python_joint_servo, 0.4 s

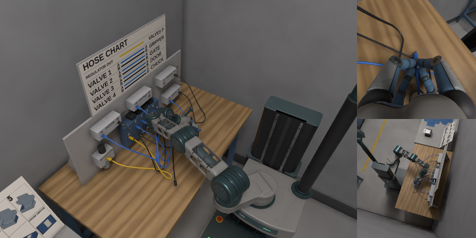R joints 34 72 75 37 77 48 168, -164 -459 53, -59 32 -74, 79 38 -47, 13, tips 0 -16 158, 15 0 157, 0 16 157, -16 0 158. Torso joints 576. Base. Camera 788 41 1146, -62 -39 -69, -54 84 1
arm.servo_j([0.596, 1.259, 1.313, 0.645, 1.341, 0.829, 2.936])
arm.gripper.move(0.013)
arm.move_thumb(0.000, -0.016, 0.158)
arm.move_index(0.015, 0.000, 0.157)
arm.move_middle(0.000, 0.016, 0.157)
arm.move_ring(-0.016, 0.000, 0.158)
torso.move(0.576)
base.move(0.000, 0.000, 0.000)

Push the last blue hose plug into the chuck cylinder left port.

arm.servo_j([0.587, 1.284, 1.342, 0.621, 1.298, 0.855, 2.960])
arm.gripper.move(0.011)
arm.move_thumb(0.000, -0.016, 0.157)
arm.move_middle(0.000, 0.014, 0.158)
arm.move_ring(-0.014, 0.000, 0.158)
